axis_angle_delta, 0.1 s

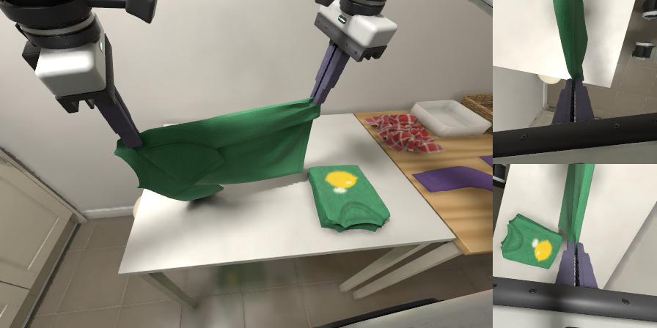R 519 -261 315, 19 4 -98, 97 16 19, 3. L 455 123 314, 18 4 -98, -97 -16 -19, 4. Base. Head -12 47. Camera 148 -16 537, 67 -14 -73, -21 -98 0

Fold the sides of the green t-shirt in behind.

right position: 0.1 0.2 1.3; rotation: 0.10 -0.40 0.91 2.7; gripper: 0.1
left position: -1.8 -0.2 1.3; rotation: 0.10 -0.40 0.91 2.7; gripper: 0.0
base: 0.0 0.0 0.0
head: -0.1 0.0
